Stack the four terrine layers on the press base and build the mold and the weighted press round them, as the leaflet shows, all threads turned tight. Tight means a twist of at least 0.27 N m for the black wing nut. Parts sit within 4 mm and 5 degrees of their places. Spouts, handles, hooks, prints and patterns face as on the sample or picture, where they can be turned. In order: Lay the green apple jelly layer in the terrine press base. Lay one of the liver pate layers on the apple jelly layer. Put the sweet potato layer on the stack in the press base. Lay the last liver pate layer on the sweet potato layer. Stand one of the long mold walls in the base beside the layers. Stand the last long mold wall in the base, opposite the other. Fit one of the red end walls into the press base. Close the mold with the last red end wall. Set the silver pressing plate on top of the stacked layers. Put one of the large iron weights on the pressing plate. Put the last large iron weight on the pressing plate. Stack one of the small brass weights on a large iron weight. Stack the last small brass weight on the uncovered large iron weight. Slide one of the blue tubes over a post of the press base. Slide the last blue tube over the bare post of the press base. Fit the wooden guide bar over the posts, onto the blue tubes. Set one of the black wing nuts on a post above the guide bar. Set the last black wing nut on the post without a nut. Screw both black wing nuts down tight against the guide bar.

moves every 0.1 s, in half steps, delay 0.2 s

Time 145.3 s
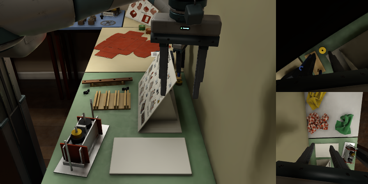C533 R524579371500600500402500518060e448521332 L555673564505600501458503409049e485558590

L498534500
hold
hold
hold
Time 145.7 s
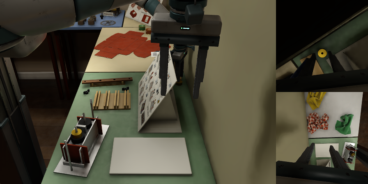C533 R524579371500600500402500518060e448521332 L555681564505600501458503409049e485564587

hold
L498512498
L498526498502500500500
L496530498
L498520500
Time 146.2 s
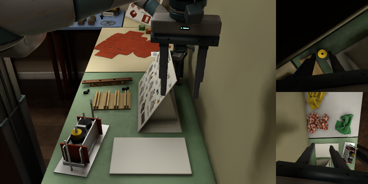C533 R523579371500600500402500518060e448521332 L555683564505600501458503409049e486566586

L498508502500500500500
hold
hold
L496498500
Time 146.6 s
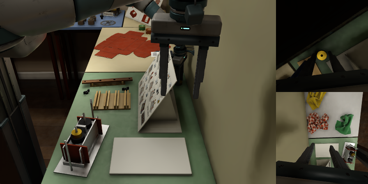C533 R524579371500600500402500518060e448521332 L555686564505600502458504409049e486568584

L496498500500500500482
hold
L498498500
hold
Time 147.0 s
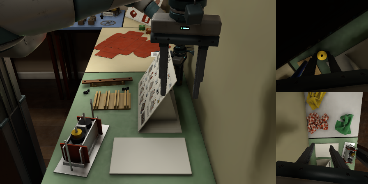C533 R524579371500600500402500518060e448521332 L555686564505600502458504409035e486568585

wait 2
L496476500e504484500
L496450500e504464510
L498412502e501438524
L498386502e497426530
